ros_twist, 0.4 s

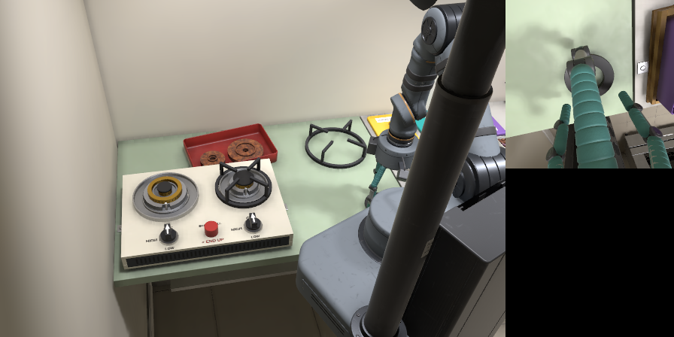R 298 -253 43, 0 0 -100, 13 -99 0, 104. Base. Camera -287 565 987, 62 -41 -67, -54 -84 1

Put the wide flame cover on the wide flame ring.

twist: {linear: {x: 0.000, y: -0.001, z: -0.075}, angular: {x: 0.00, y: 0.00, z: 0.00}}
gripper: {position: 0.104}
cmd_vel: {linear: {x: 0.000, y: 0.000}, angular: {z: 0.000}}
